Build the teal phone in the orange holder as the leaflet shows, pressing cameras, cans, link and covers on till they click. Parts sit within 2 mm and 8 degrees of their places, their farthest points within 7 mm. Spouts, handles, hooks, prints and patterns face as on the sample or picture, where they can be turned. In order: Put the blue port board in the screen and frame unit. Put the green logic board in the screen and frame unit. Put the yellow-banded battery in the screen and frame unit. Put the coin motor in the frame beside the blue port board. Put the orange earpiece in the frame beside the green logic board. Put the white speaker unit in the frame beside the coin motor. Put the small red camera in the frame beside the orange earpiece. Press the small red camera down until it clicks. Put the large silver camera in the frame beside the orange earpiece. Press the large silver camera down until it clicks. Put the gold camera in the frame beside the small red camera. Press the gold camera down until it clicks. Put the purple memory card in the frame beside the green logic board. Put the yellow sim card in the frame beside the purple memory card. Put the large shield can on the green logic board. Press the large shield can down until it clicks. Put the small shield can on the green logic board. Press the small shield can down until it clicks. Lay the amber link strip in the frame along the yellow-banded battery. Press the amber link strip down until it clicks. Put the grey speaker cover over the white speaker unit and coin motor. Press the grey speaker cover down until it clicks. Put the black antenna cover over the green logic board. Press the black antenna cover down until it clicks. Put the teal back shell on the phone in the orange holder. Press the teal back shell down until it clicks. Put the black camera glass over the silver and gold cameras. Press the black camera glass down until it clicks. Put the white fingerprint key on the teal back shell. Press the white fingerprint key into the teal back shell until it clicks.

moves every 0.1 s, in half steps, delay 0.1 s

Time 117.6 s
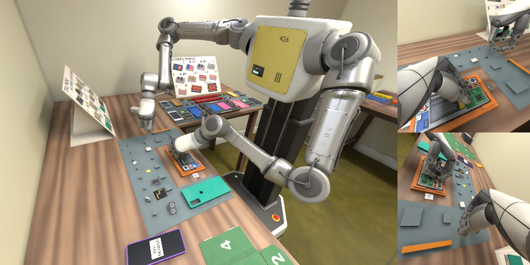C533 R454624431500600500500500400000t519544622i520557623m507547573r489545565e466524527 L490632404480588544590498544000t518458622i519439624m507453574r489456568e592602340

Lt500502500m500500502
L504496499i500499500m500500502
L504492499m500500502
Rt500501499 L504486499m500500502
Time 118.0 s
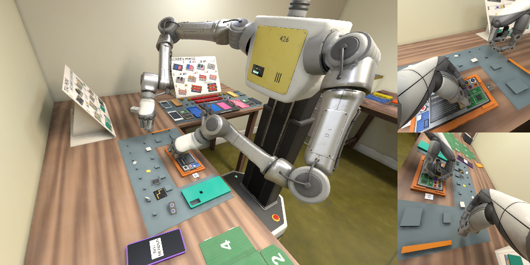C533 R454624431500600500500500400000t519544622i520557623m507547573r489545565e466524527 L490632404480588544590498544001t518462622i519436624m507453577r489456571e592602340

L502482501m500500502
L502486501m500500502
L502492499
Rt500502500
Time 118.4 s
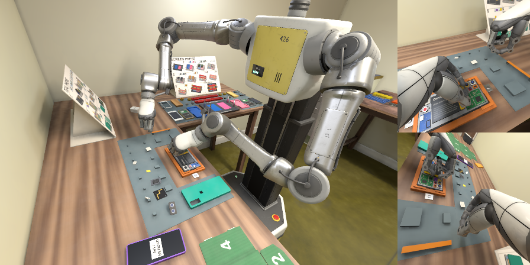C533 R454624431500600500500500400000t519544621i520557623m507547573r489545565e466524527 L490629405480588544590498544001t518462622i519436624m507453579r489456571e592602340

hold
hold
R506498484500498500500t500500499i500500499m499500501r500499501 L503486497496510499500
R509500464499496498500t499496500i499505500m499500502r500499504 L504472491490520501500
R509500437501494496500t499492501i499508501r500499506 L509470464486528502500
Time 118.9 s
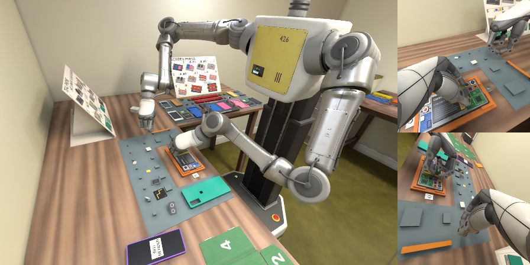C533 R454624430500600500501500400000t519544622i520557623m507547573r489545565e465524526 L490628404481588544591499541001t518462622i519436624m507453580r489456571e591601338

R512500416500492494500t499493501i499508501m500500502 L514480438482532501500e497434414
R516500402500490494500m500500502 L519488420482536501500e507422405
R519500397500490494500m500500502 L521494413482536501500e515416406
R519500397500488494500m500500502 L523496412482536501500e520414415
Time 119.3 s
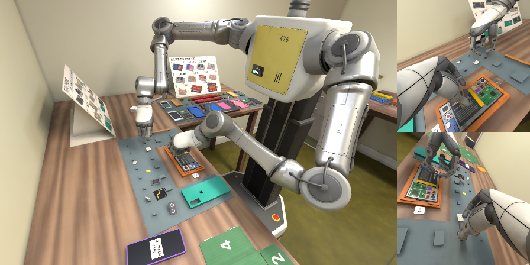C533 R456625414505600500506500400004t517536622i519566624m507547576r489544571e460524511 L492624393489593535598503520001t518462622i519436624m507453580r489456571e590589323

R516498396498488494500m500500502 L523496412480536502500e520410422
R516498396498490494500m500500502 L523496412482536501500e518408431
R517500398500490494500m500500502 L521496411482536501500e516404437
R515506413500490494500m500500502 L521496413482534501500e514404446
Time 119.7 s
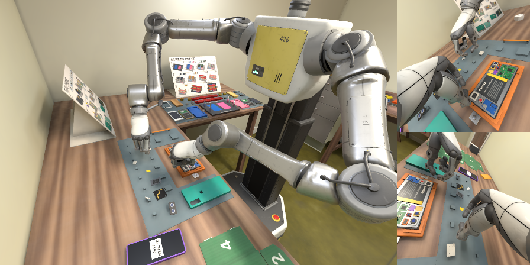C533 R460625392510599500515499401005t517536622i519566624m507547578r489544571e457521485 L497624374496597524600505494001t518462622i519436624m507453580r489456571e595571306

R513514436499492496500 L522498415482534501500e510404454
R509520464499496498500 L520498417482536501500
R505520488499498498500 L519496420480536502500
R502514501 L517496435482530501500
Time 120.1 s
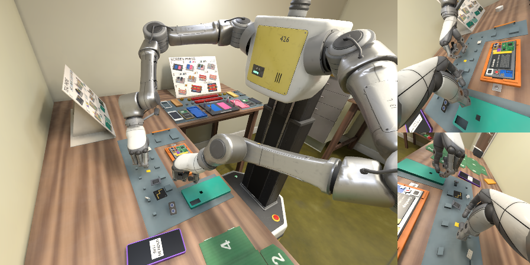C533 R462628377514599501520499402005t517536622i519566624m507547580r489544571e458529473 L502624356499599511595504468001t518462622i519436624m507453580r489456571e598551296

R501506504 L512498455485526500500
R502500501498500501500 L508498477492516500500
L504498493496506499500
hold
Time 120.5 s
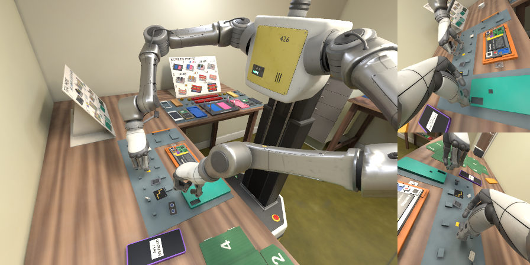C533 R462630377514599501521498402005t517536622i519566624m507547580r489544571e459532473 L504624344499600501587501451001t518462622i519436624m507453580r489456571e598539293

L501498504
R501498504 L501498504500500500500
hold
R503502503
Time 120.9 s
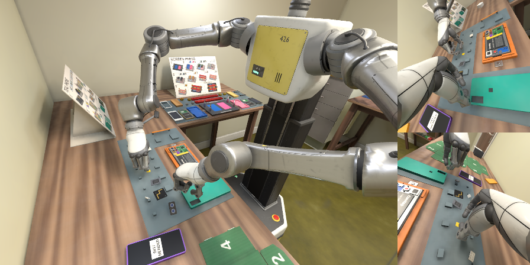C533 R462630377514599501521498402005t517536622i519566624m507547580r489544571e459532473 L504624344500600500587500450001t518462622i519436624m507453580r489456571e597539293

R505514503
R505524505
R505526505
R503520503
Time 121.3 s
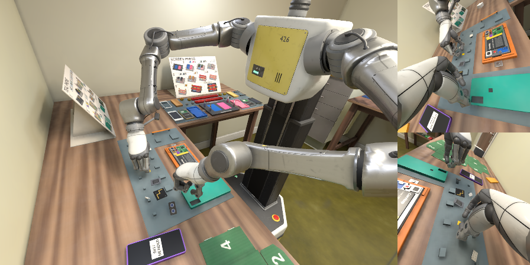C533 R463633378514599501521498402005t517536622i519566624m507547580r489544571e459534473 L504624344500600500587500450001t518462622i519436624m507453580r489456571e597539293

R503514503
R503506503
hold
hold
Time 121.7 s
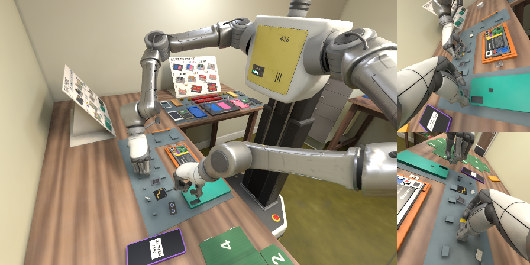C533 R463636378514599501521498402005t517536622i519566624m507547580r489544571e460537473 L504624344500600500587500450001t518462622i519436624m507453580r489456571e597539293

Rt500503500i500498500
Rt501505500i500496500
hold
Rt501505500i501495500
Rt501504500
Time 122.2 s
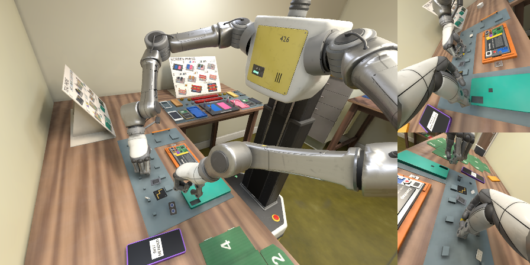C533 R463636378514599501521498402000t518540622i519563623m507547580r489544571e460537473 L504624344500600500587500450001t518462622i519436624m507453580r489456571e597539293

Rt501504500i501496500
Rt500499500i500496500
Rt500499500i500495500
R503502503
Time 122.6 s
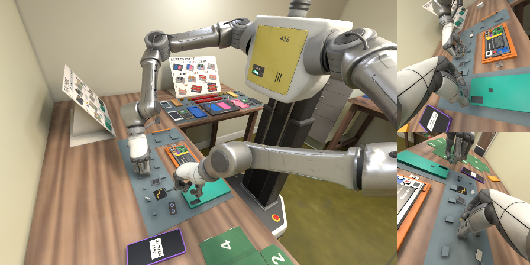C533 R463636378514599500521497402000t518541623i519560624m507547580r489544571e460537473 L504624344500600500587500450001t518462622i519436624m507453580r489456571e597539293

Rt500502499i500499499
Rt501505498i501497498m500500498r500500498
Rm500500496r500500497
Ri500497499r500500497
